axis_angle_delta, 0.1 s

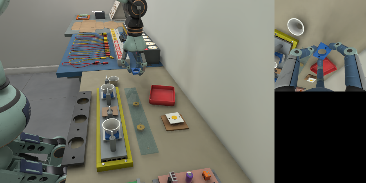R 484 -94 76, -1 -1 -100, 95 -30 0, 43, tips 0 -19 147, 30 18 147, -30 17 147. Base. Camera 142 -744 414, 41 75 -52, 88 -47 1

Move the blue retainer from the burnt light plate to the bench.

position: 1.5 1.3 -2.8; rotation: 0.46 -0.88 0.10 0.4; gripper: 2.9; thumb: 0.0 0.4 -0.2; index: -0.8 -0.3 -0.2; middle: 0.8 -0.3 -0.2
base: 0.0 0.0 0.0
